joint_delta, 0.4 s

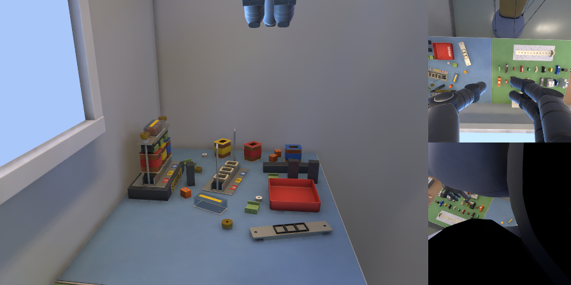R joints 134 30 -118 127 -63 27 92, 587 -97 1338, 0 1 -100, -4 100 1, 47, tips 0 -38 177, 15 31 178, -15 31 178. Torso joints 899. Base. Camera 562 317 1322, 20 -92 -34, -98 -21 -1

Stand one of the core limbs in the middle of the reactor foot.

R486578438540494434438486t500512498i500494499m500494499 T499 B500500500
